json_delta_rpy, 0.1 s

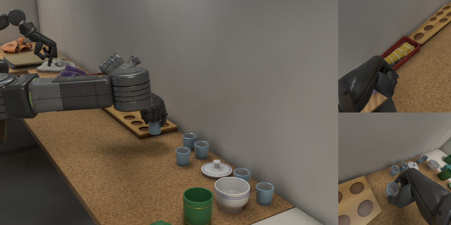R 515 -304 78, 25 8 -97, 30 -95 0, 23, tips 15 20 124, 15 72 126, 6 44 63, -10 42 56, -22 42 51. L 540 354 152, -5 -9 -99, -90 44 0, 0, tips 21 -44 81, 17 -48 125, 6 -43 74, -10 -40 66, -22 -39 60. Base. Camera -392 -1237 602, 68 65 -35, 69 -72 0

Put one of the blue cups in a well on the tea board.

{"right": {"position": {"x": 11.0, "y": 6.4, "z": 0.1}, "grip": 0.08}}
